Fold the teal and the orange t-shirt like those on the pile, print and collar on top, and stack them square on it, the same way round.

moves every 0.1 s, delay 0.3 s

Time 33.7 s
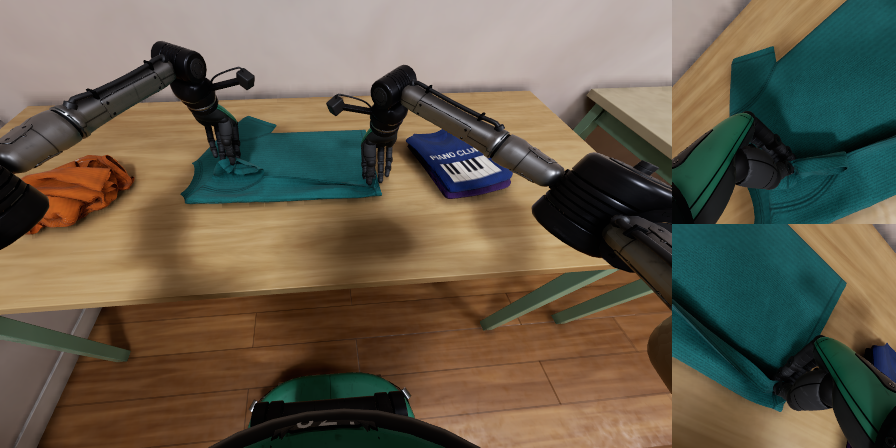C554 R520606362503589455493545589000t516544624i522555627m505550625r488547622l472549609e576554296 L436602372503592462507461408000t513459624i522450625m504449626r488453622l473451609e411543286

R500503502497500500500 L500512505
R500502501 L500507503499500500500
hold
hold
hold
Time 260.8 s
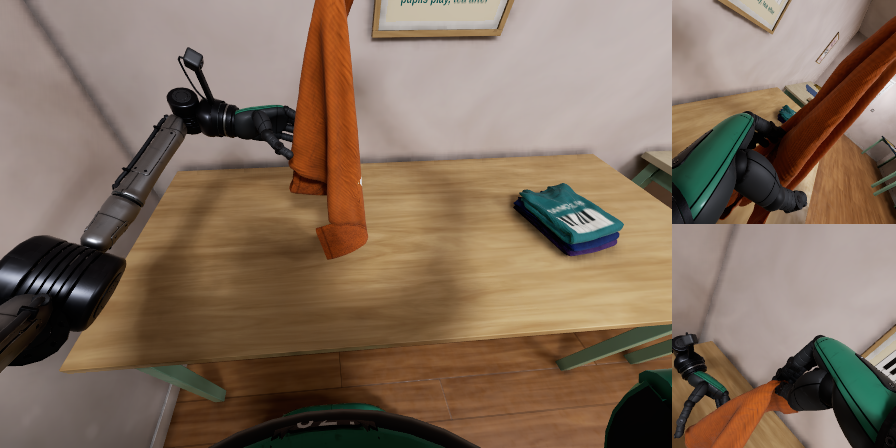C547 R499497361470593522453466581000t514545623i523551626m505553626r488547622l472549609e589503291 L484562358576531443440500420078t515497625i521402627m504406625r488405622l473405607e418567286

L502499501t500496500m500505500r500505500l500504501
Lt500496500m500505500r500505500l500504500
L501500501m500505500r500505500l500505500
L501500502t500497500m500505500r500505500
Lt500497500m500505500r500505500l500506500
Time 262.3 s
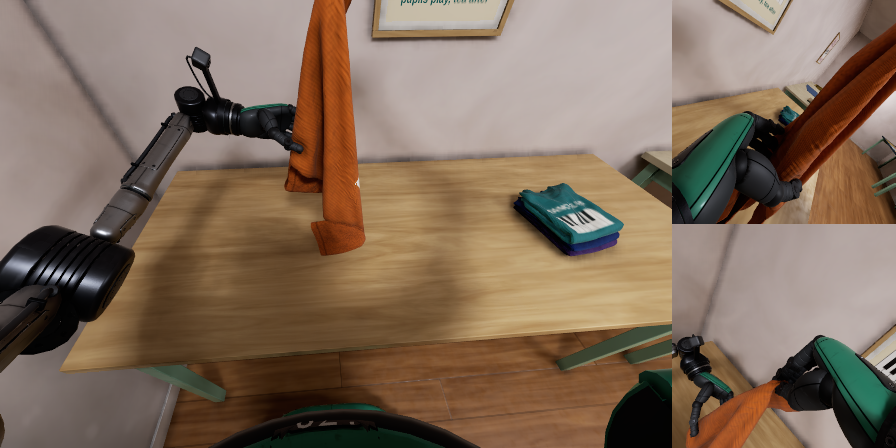C547 R499497361470593522453466581000t514545623i523551626m505553626r488547622l472549609e589503291 L485562361576531443440500420054t515483624i521398625m504430626r488428622l472429609e421565288

L501499502t500496500m500506500r500505500l500505500
Lt500496500m500506500r500505500l500505500
L501500501t500496500m500506500r500505500l500505500
L501500501t500496500m500506500r500505500l500505500
L501500501t500495500m500506500r500505500l500505500
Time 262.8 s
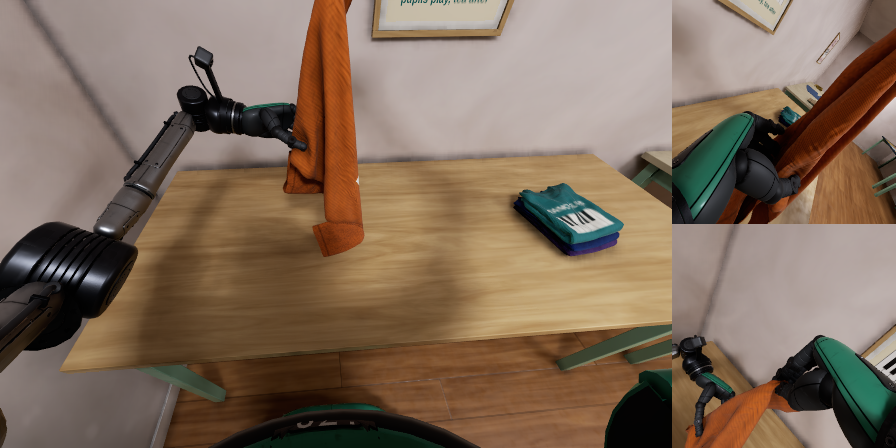C547 R499497361470593522453466581000t514545623i523551626m505553626r488547622l472549609e589503291 L486562362576531443440500420044t515477625i521398625m504439626r488436622l472436609e422564289

L501500501t500495500m500506500r500505500l500505500
L501499501t500495500m500506500r500506500l500505500
Lt500495499m500506499r500506500l500505500
Lt500495500m500505499r500506500l500505500
Lt500495500r500506500l500505500
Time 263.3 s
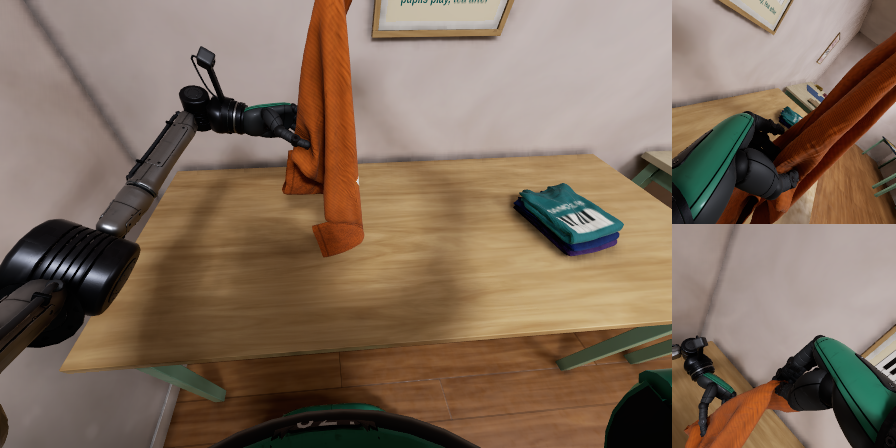C547 R499497361470593522453466581000t514545623i523551626m505553626r488547622l472549609e589503291 L487562362576531443440500420033t515471625i521398625m504448626r488443622l472444609e423564289

Lr500505500
Lt500494499
Lt500493499
hold
Lt500495500
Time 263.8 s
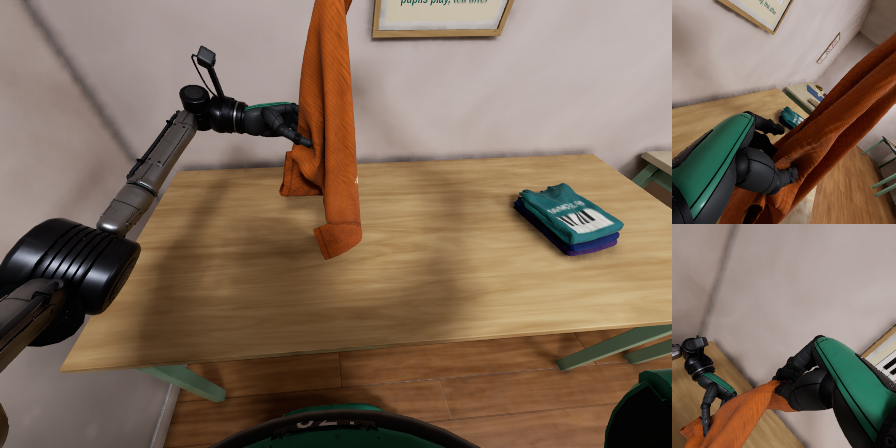C547 R499497361470593522453466581000t514545623i523551626m505553626r488547622l472549609e589503291 L487562363576531443440500420027t515467625i521398625m504451626r488452622l472451609e423563289

Lt501481493i500508502m501508496r500477500l499483501
Lt504465482i500519503m501513493r500478500l500477500
Lt506456473i500525503m501516491l501481500
Lt504463476i500518501
Lt499480486m501516491
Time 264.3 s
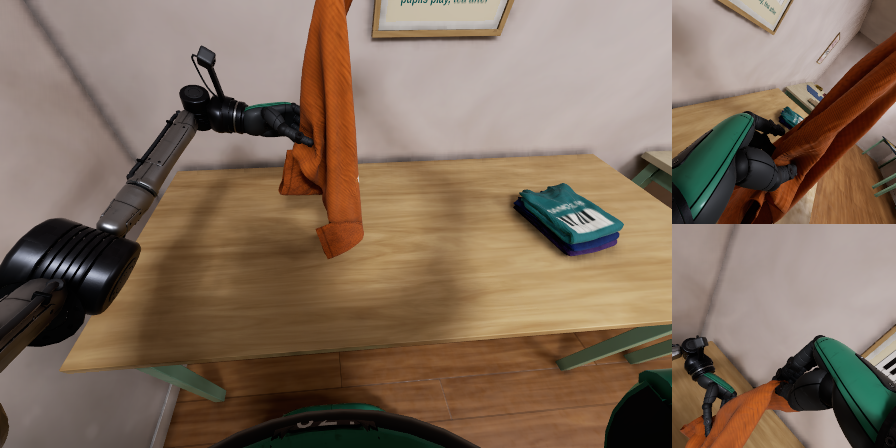C547 R499497361470593522453466581000t514545623i523551626m505553626r488547622l472549609e589503291 L487562363576531443440500420020t516461625i521403627m504449627r487442623l471443610e423563289

Lt499484488m501513492
hold
Lt499483488
hold
hold
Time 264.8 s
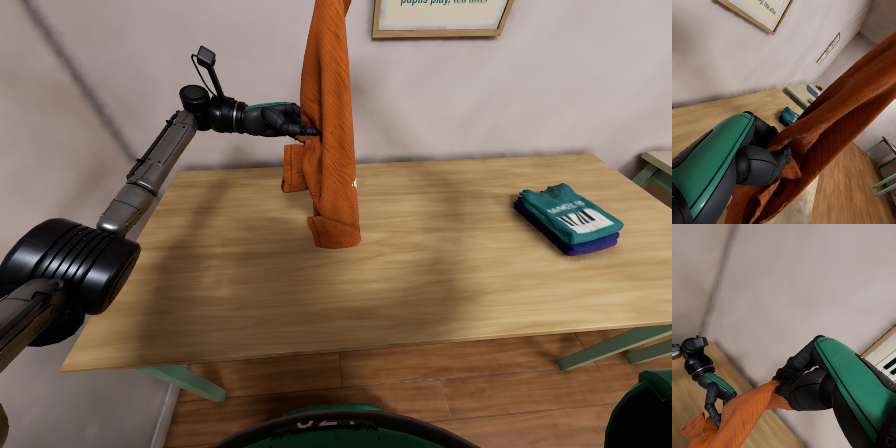C547 R499497361470593522453466581000t514545623i523551626m505553626r488547622l472549609e589503291 L487562363576531443440500420000t522441615i521421629m504455624r488431622l473430610e423563289

hold
L496500498
L491499497500498501500
R500499499 L486498496500497501500
L483498495500497501500
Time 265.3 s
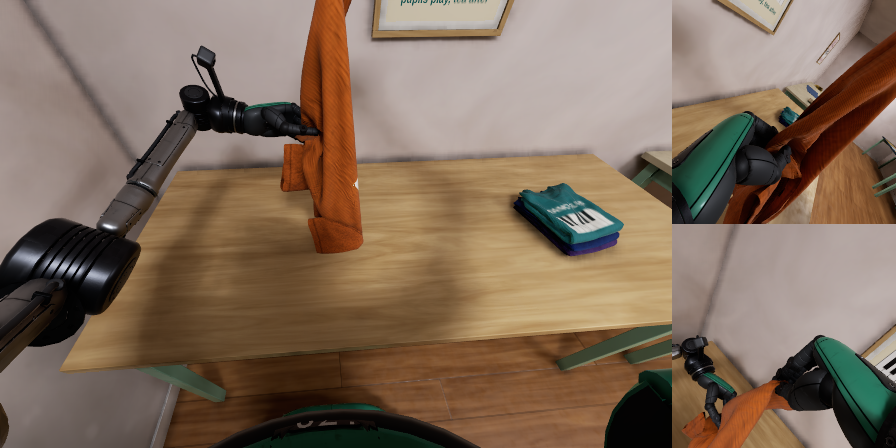C547 R499497361470593522453466581000t514545623i523551626m505553626r488547622l472549609e589503291 L487562362576531443440501420000t522440615i521421629m504455624r488431622l473430610e423563289

L482497494501496502500e480504489
L481496493501495502500
L481495493501495502500
L481494493501495502500
L482493492502495503500
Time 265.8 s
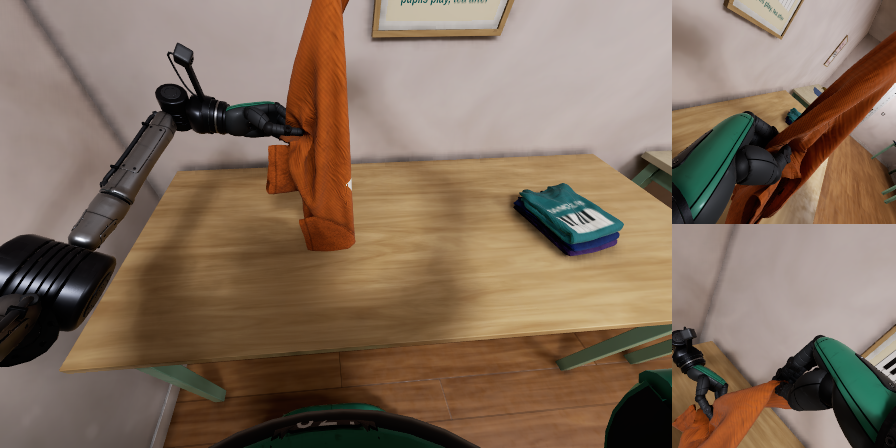C547 R500497361470593522453466581000t514545623i523551626m505553626r488547622l472549609e589503291 L479561360579533448445500416000t522440615i521421629m504455624r488431622l473430610e416566285

L482493492502495504500
L483492492501495504500
L484491493502494504500
L487491494502495504500
L489492494501496504500
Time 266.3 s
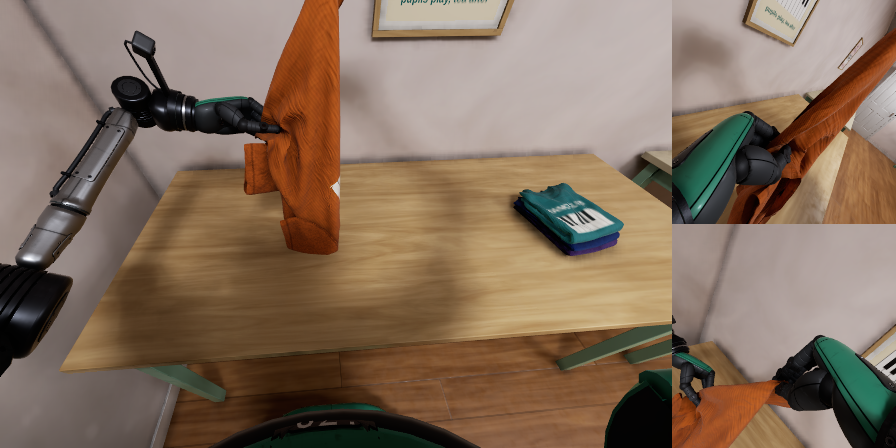C547 R499497361470593522453466581000t514545623i523551626m505553626r488547622l472549609e589503291 L469557356581539457454500411000t522440615i521421629m504455624r488431622l473430610e406567278

L491493495501496503500
L493494496501497503500
L496497497
hold
L500500500
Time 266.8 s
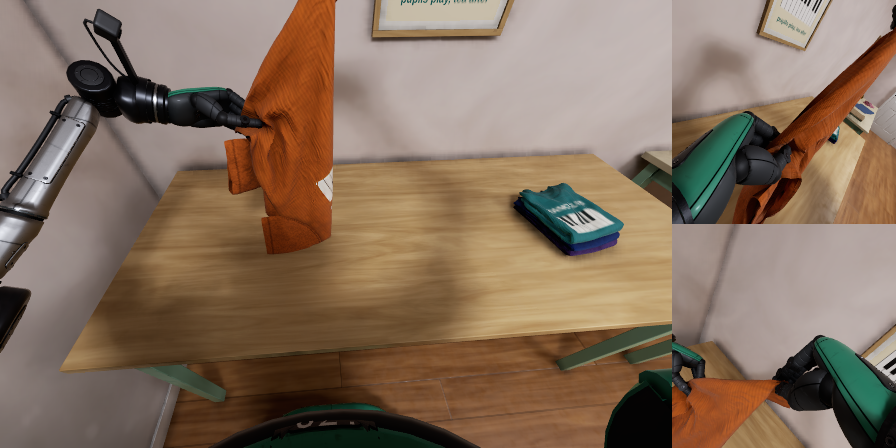C547 R499497361470593522453466581000t514545623i523551626m505553626r488547622l472549609e589503291 L463553354582546466462500408000t522440615i521421629m504455624r488431622l473430610e398566272

hold
hold
hold
hold
hold
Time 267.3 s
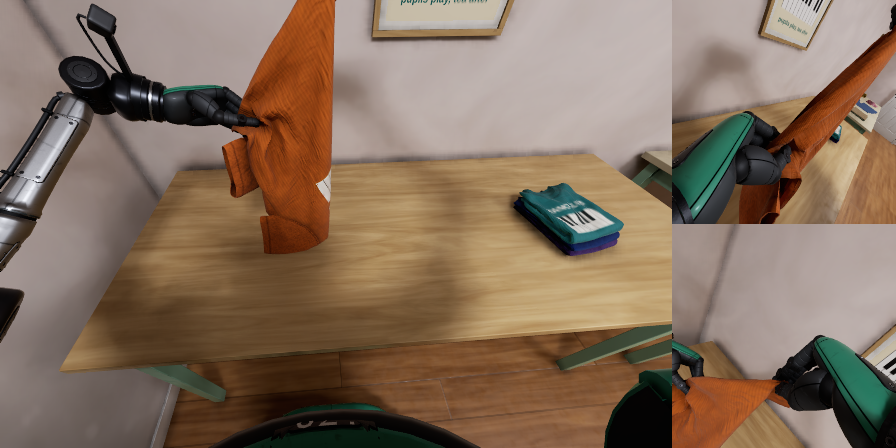C547 R499497361470593522453466581000t514545623i523551626m505553626r488547622l472549609e589503291 L462553353582547466462499408000t522440615i521421629m504455624r488431622l473430610e397566272

hold
hold
hold
hold
hold
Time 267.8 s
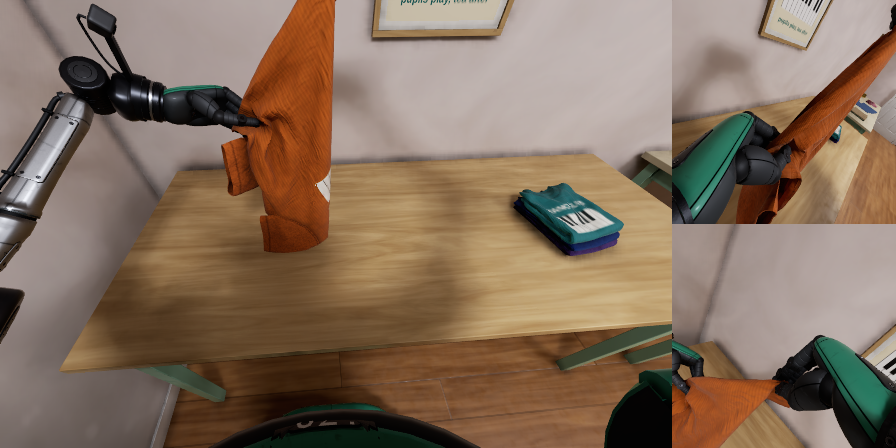C547 R499497361470593522453466581000t514545623i523551626m505553626r488547622l472549609e589503291 L462553353582547466462499408000t522440615i521421629m504455624r488431622l473430610e397566272

hold
hold
Lr500487500l501489500
Lr501481502l502484498
Lr500481501l501483497
Lr499481499l499484496
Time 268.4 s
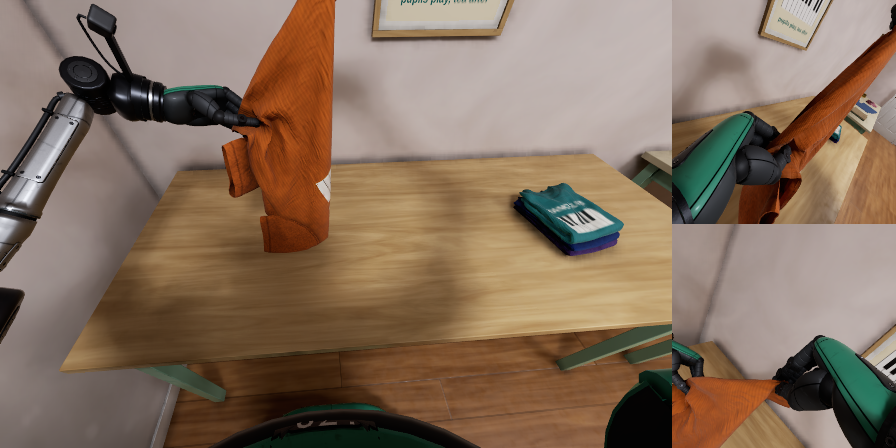C547 R499497361470593522453466581000t514545623i523551626m505553626r488547622l472549609e589503291 L462553353582547466462499408000t522440615i521421629m504455624r488431622l473430610e397566272

Lr498481497l497485495
Lr499481496l496485494
Lr499481495l496486493
Lr499482493l496488493
Lr499486494l497491494
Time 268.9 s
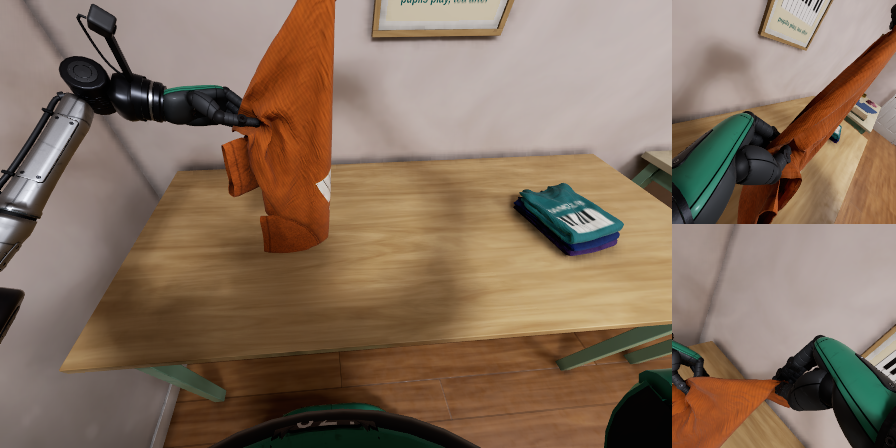C547 R499497361470593522453466581000t514545623i523551626m505553626r488547622l472549609e589503291 L462553353582547466462499408000t522440615i521421629m504455624r487402622l473405606e397566272

Lr499490496l498494496
Lr499494498
Lr500496498l500498499
Lt495504501i500511495m500494499r501525509l502520511
L501500500t491552508i501504495m501466500r502550509l506537514
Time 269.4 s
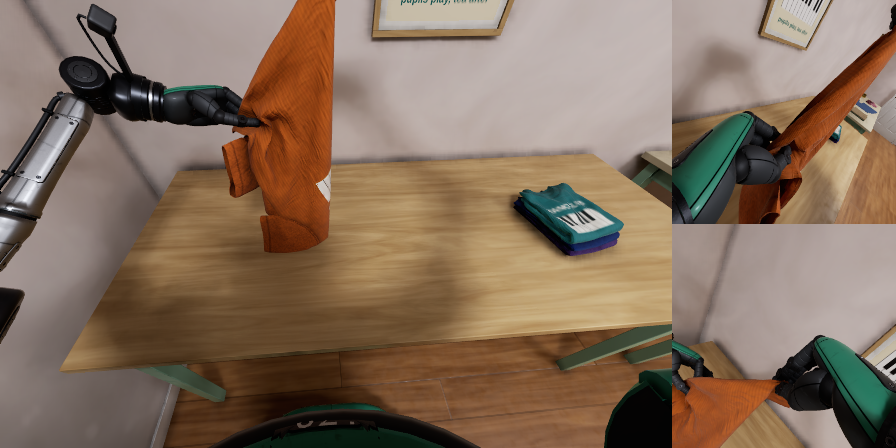C547 R499497361470593522453466581000t514545623i523551626m505553626r488547622l472549609e589503291 L462553353582547466462499408000t522440615i521421629m504455624r485376614l467387596e397566272

L503501501t490565506i501495493m501457499r502539506l505528511
L504501501t491565502i501485495m502456496r501517500l502505503
L504501501t498521499i500490500m500481499l501499501
L504501501t501495501i499496502m499499502l501498500
L504501502t502486503i499501503m499507504l501501500
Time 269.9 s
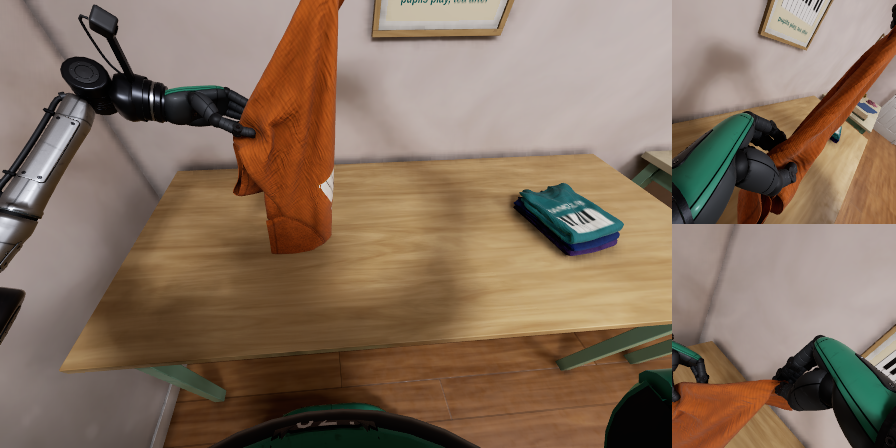C547 R500497361470593522453466581000t514545623i523551626m505553626r488547622l472549609e589503291 L463553354582547466462499408036t516478624i521425624m505428624r487415622l472416608e398566272

L503501502m499507502
L503501501
L503501501t501498500
L502501501
L501501501
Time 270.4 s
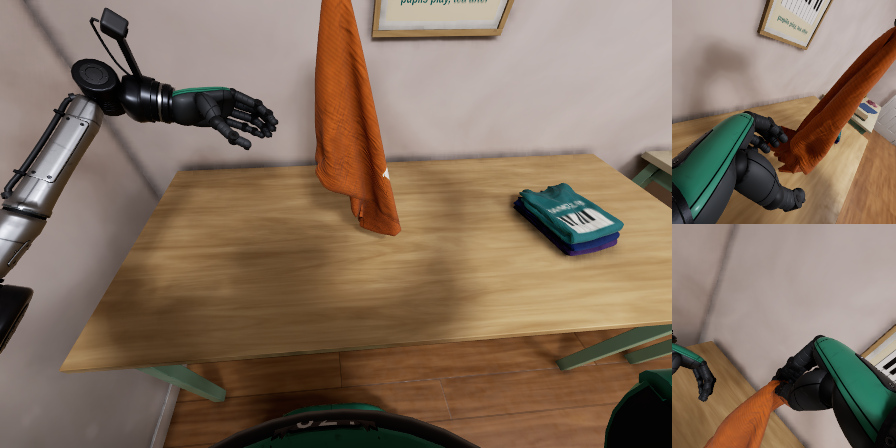C547 R500497361470593522453466581000t514545623i523551626m505553626r488547622l472549609e589503291 L464554354582547466462499408065t514494624i521415625m504413625r487415622l473413609e399566273

hold
L499500500
L499500501
L498500501
L498501501
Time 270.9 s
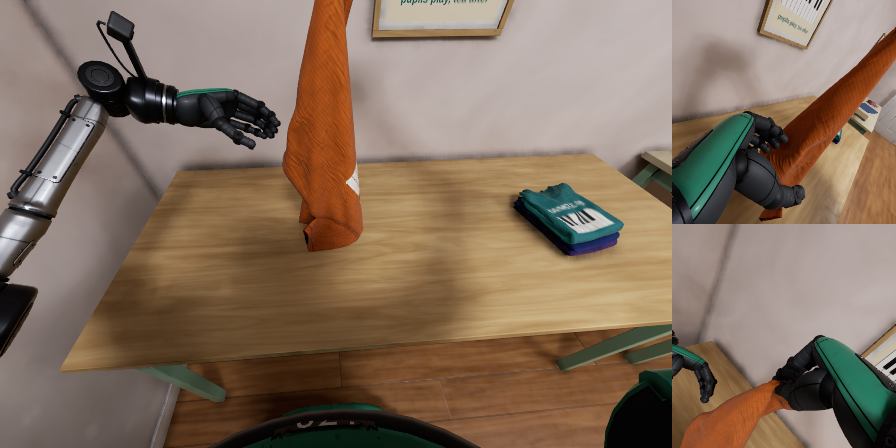C547 R500497361470593522453466581000t514545623i523551626m505553626r488547622l472549609e589503291 L465555355582547466462499408060t515491625i521416626m504416625r487415622l473413609e399566273

L497501501
L496500500
L496500500
L495501500
L493502500501499500500
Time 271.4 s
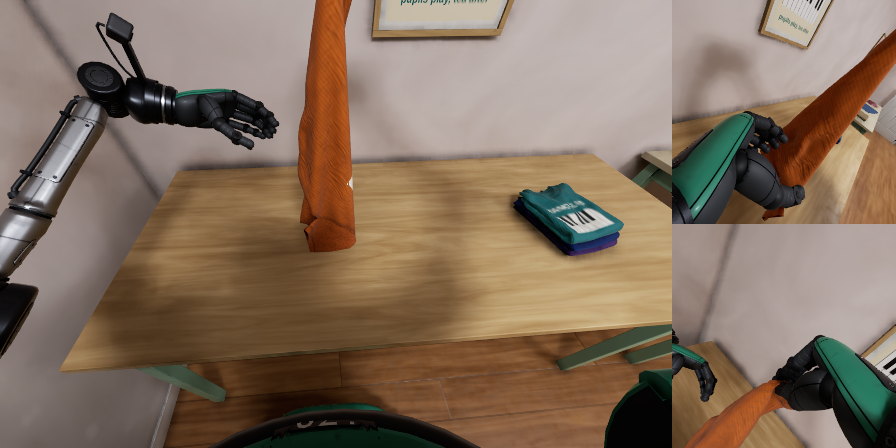C547 R500497361470593522453466581000t514545623i523551626m505553626r488547622l472549609e589503291 L464555356582547466462499408060t515491625i521416626m504416625r487415622l473413609e399566273

L490503500
L485504499500498500500
L481506498500497500500e489499490
L478508498500496500500
L477509497500496500500
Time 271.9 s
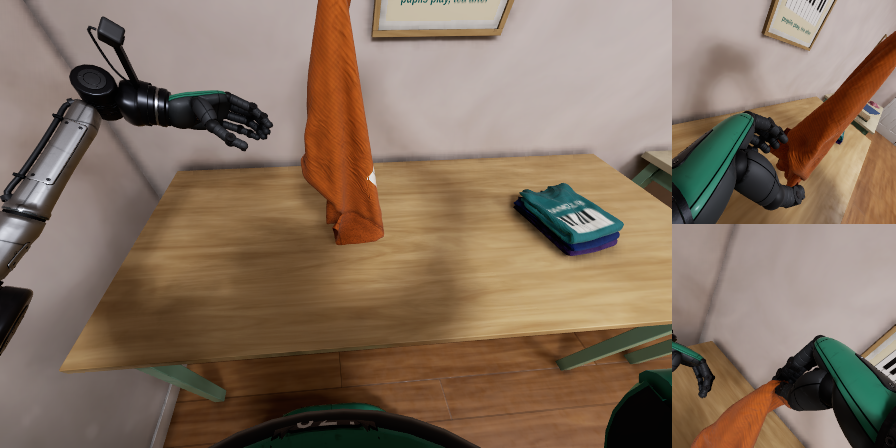C547 R500497361470593522453466581000t514545623i523551626m505553626r488547622l472549609e589503291 L461556356582547467463500407060t515491625i521416626m504416625r487415622l473413609e398566272

L478509497500496500500
L481509498500496500500
L485510498500496500500
L488511498500496500500
L493511498500496500500
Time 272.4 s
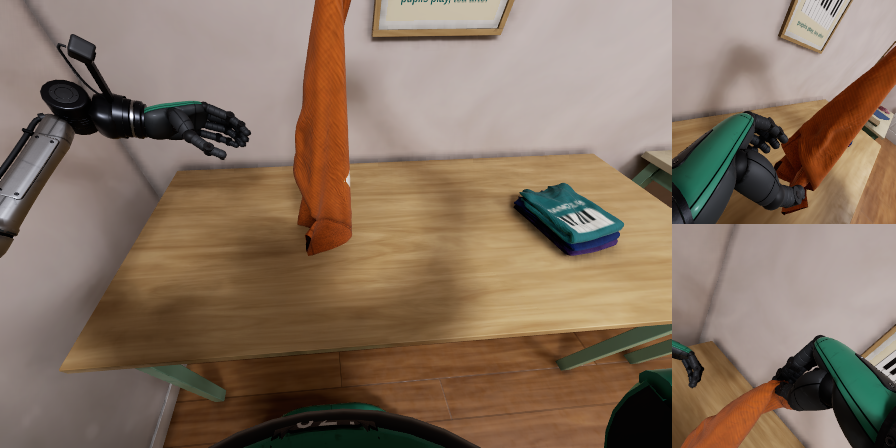C547 R500497361470593522453466581000t514545623i523551626m505553626r488547622l472549609e589503291 L449560355584547473469500405060t515491625i521416626m504416625r487415622l473413609e393567266

L497510499500496500500
L500511499500496500500
L501512499500496500500
L501512498500497500500
L501513498500497500500
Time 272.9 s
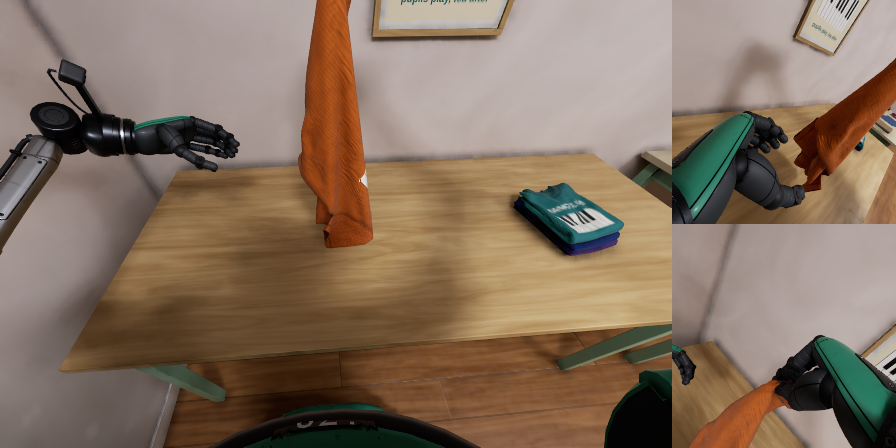C547 R500497361470593522453466581000t514545623i523551626m505553626r488547622l472549609e589503291 L444566354586547480477500403060t515491625i521416626m504416625r487415622l473413609e390569260

L503513498500496500500
L504513498500496500500
L505512498500497500500
L505511498499497500500
L503507499
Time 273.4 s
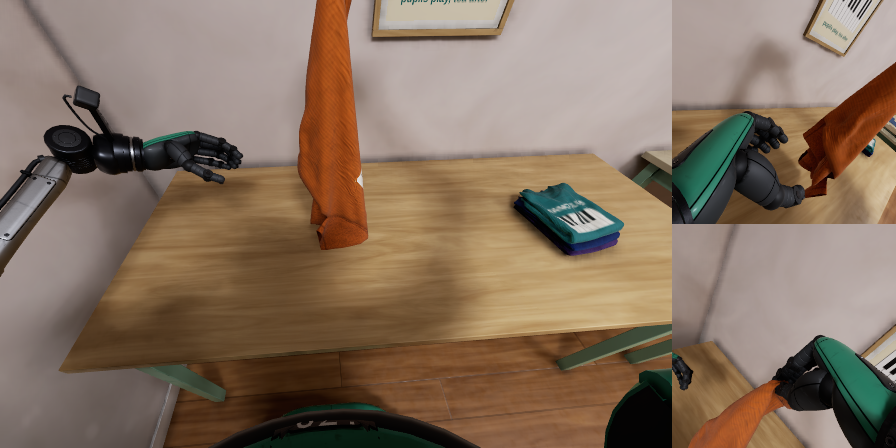C547 R500497361470593522453466581000t514545623i523551626m505553626r488547622l472549609e589503291 L445573354587547486484500401060t515491625i521416626m504416625r487415622l473413609e389572255

hold
hold
hold
hold
hold
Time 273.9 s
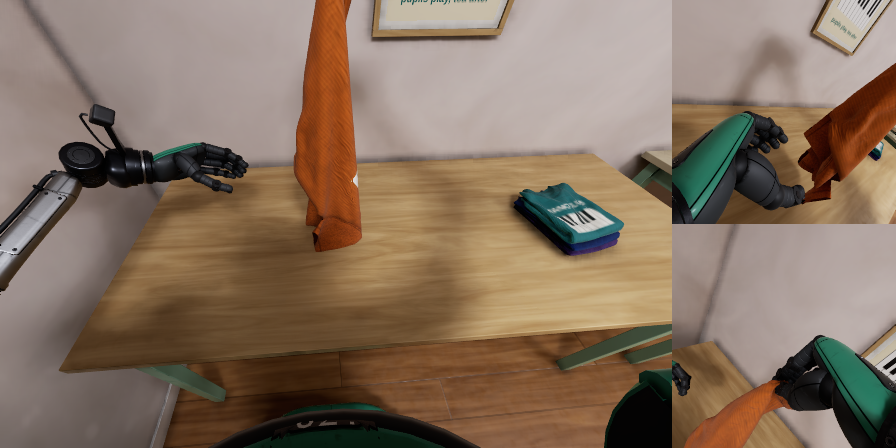C547 R500497361470593522453466581000t514545623i523551626m505553626r488547622l472549609e589503291 L447578354588547489488499401060t515491625i521416626m504416625r487415622l473413609e389573253

hold
hold
hold
hold
hold
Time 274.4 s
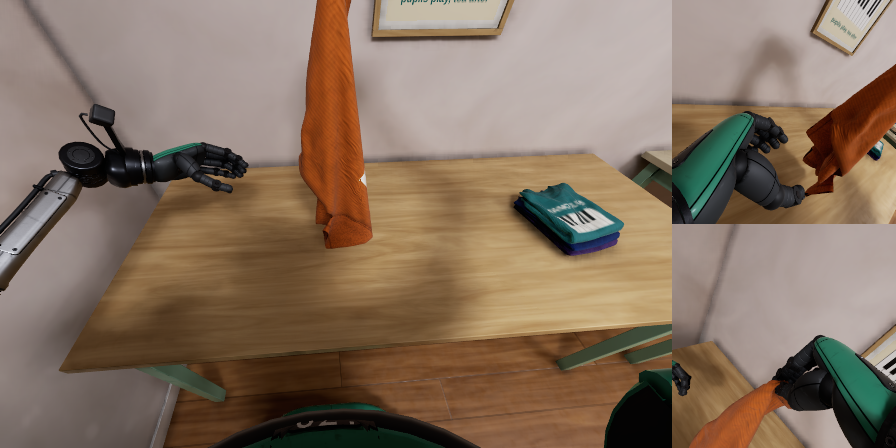C547 R500497361470593522453466581000t514545623i523551626m505553626r488547622l472549609e589503291 L447578354588547489488499401060t515491625i521416626m504416625r487415622l473413609e389573253

hold
hold
hold
hold
hold
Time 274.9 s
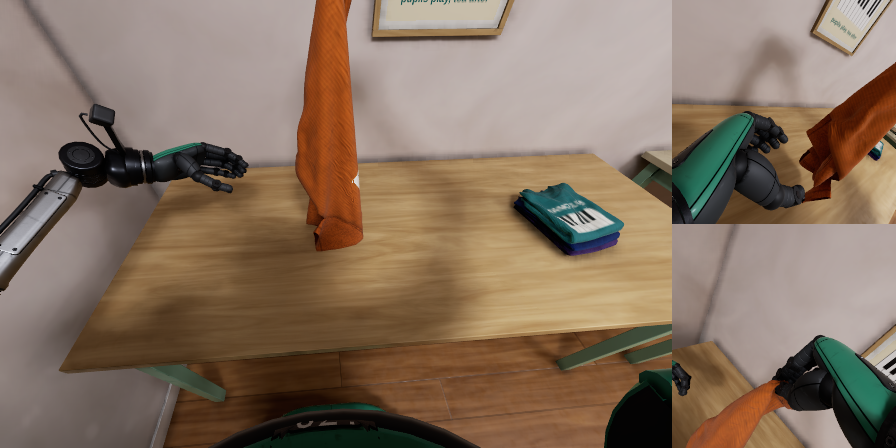C547 R500497361470593522453466581000t514545623i523551626m505553626r488547622l472549609e589503291 L447578354588547489488499401060t515491625i521416626m504416625r487415622l473413609e389573253

hold
hold
hold
hold
hold
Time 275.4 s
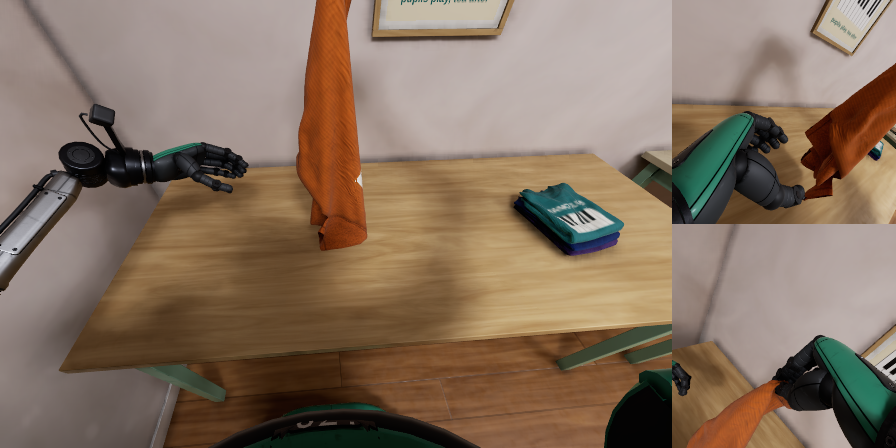C547 R500497361470593522453466581000t514545623i523551626m505553626r488547622l472549609e589503291 L447578354588547489488499401060t515491625i521416626m504416625r487415622l473413609e389573253

hold
hold
hold
hold
hold
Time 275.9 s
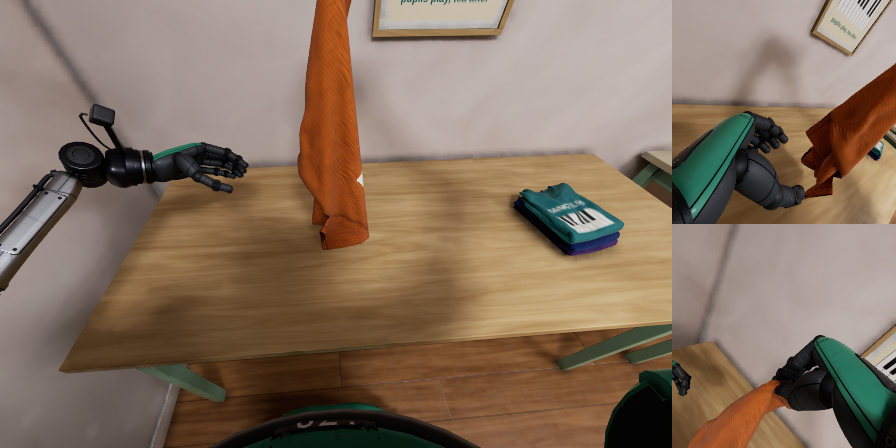C547 R500497361470593522453466581000t514545623i523551626m505553626r488547622l472549609e589503291 L447578354588547489488499401060t515491625i521416626m504416625r487415622l473413609e389573253

hold
hold
hold
hold
hold
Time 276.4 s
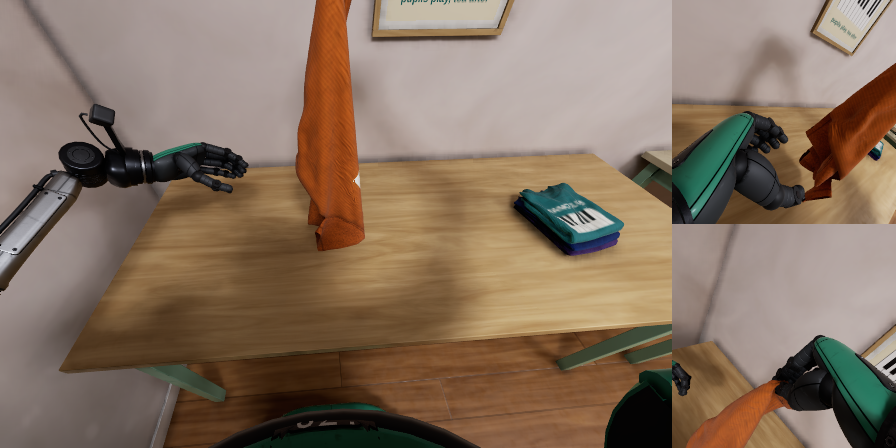C547 R500497361470593522453466581000t514545623i523551626m505553626r488547622l472549609e589503291 L447578354588547489488499401060t515491625i521416626m504416625r487415622l473413609e389573253

hold
hold
hold
hold
hold
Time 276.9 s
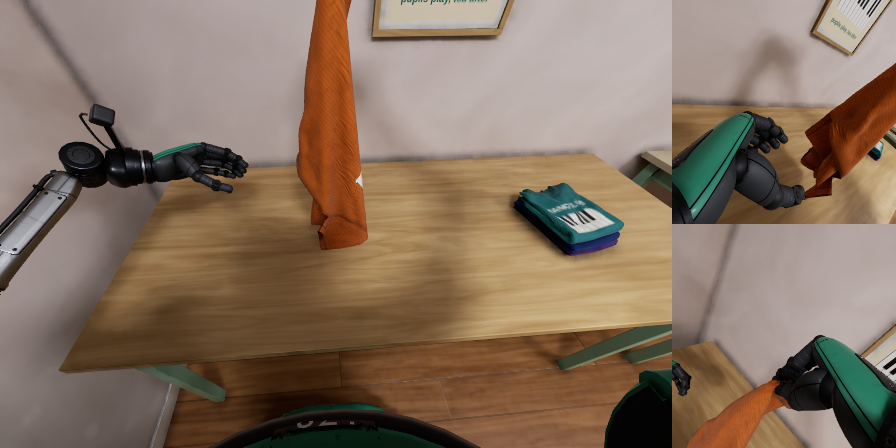C547 R500497361470593522453466581000t514545623i523551626m505553626r488547622l472549609e589503291 L447578354588547489488499401060t515491625i521416626m504416625r487415622l473413609e389573253

hold
hold
hold
hold
hold
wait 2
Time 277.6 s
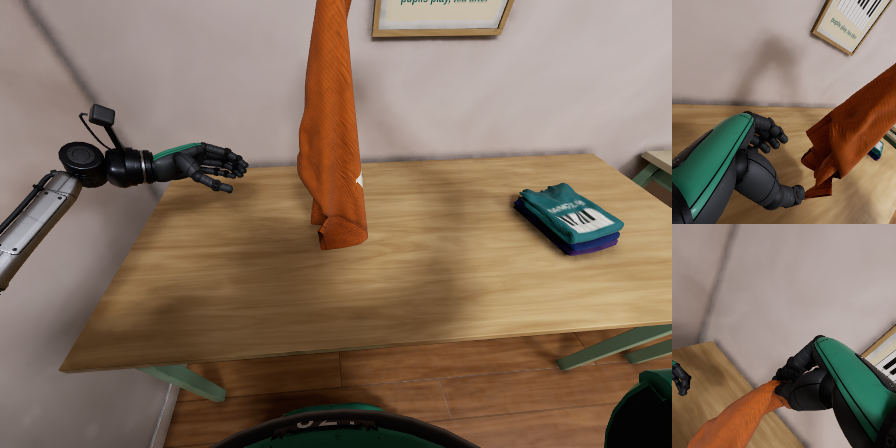C547 R500497361470593522453466581000t514545623i523551626m505553626r488547622l472549609e589503291 L447578354588547489488499401060t515491625i521416626m504416625r487415622l473413609e389573253

hold
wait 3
R501500500500497500500
R501499500500495500500
R502499500501493500500
R502499500501491500500
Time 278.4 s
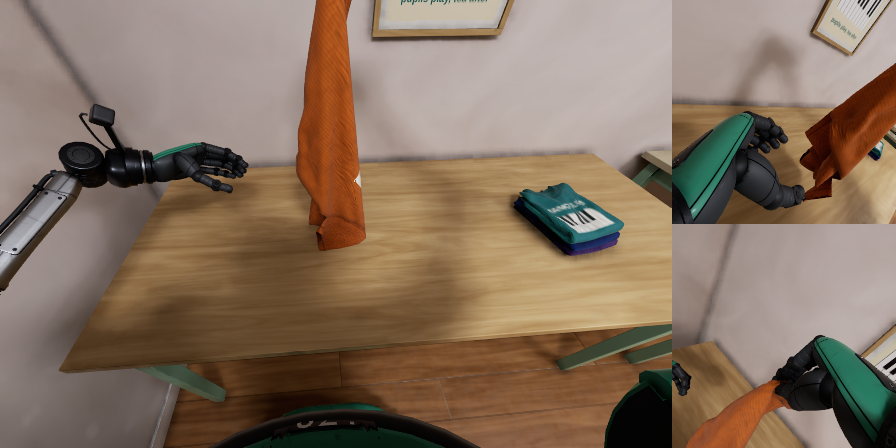C547 R500497361470593522453466581000t514545623i523551626m505553626r488547622l472549609e589503291 L447578354588547489488499401060t515491625i521416626m504416625r487415622l473413609e389573253

R503500500501490500500
R502499500501489500500
R502499500502488499500
R502499499502487499500
R503500500502486499500
